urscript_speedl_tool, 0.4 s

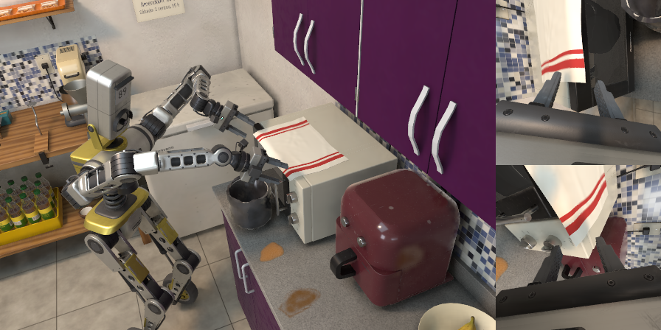R 17 873 1144, 86 50 9, 50 -87 6, 55. L -91 873 1442, 81 57 -14, -56 82 10, 55. Camera 1163, -6 59 81, 99 10 0

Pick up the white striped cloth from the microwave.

speedl(in_tool([0.001, -0.010, 0.059, 0.00, 0.00, 0.00]), a=5) # right
rq_move(126) # right
speedl(in_tool([-0.001, 0.005, 0.058, 0.00, 0.00, 0.00]), a=5) # left
rq_move(128) # left
